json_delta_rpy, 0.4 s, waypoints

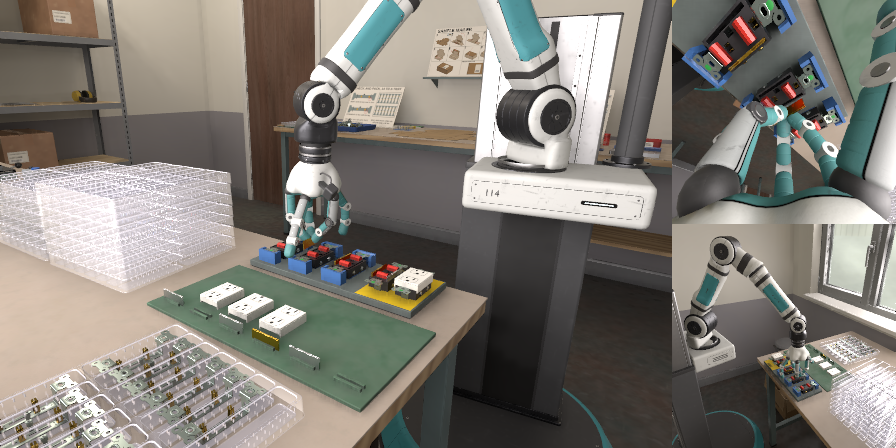R 353 -351 816, -3 -6 -100, -15 -99 6, 4, tips 0 -6 145, 112 -37 129, 7 9 147, -8 10 147, -68 -22 147. Base. Camera 1071 61 1103, -85 -43 -30, -45 89 0

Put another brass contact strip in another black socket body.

{"arm": {"position": {"x": 3.3, "y": -1.1, "z": -10.8}, "rotation": {"roll": 0.5, "pitch": 6.7, "yaw": -0.1}, "grip": 0.00, "thumb": {"thumb_x": 0.0, "thumb_y": 3.0, "thumb_z": -1.8}, "index": {"index_x": -0.7, "index_y": 0.2, "index_z": 0.5}, "middle": {"middle_x": -1.7, "middle_y": -3.8, "middle_z": -1.7}, "ring": {"ring_x": 0.8, "ring_y": -1.8, "ring_z": -1.0}, "little": {"little_x": 0.3, "little_y": 0.1, "little_z": 0.0}}, "base": {"forward": 0.1, "left": 0.0, "turn_left": 0.0}}
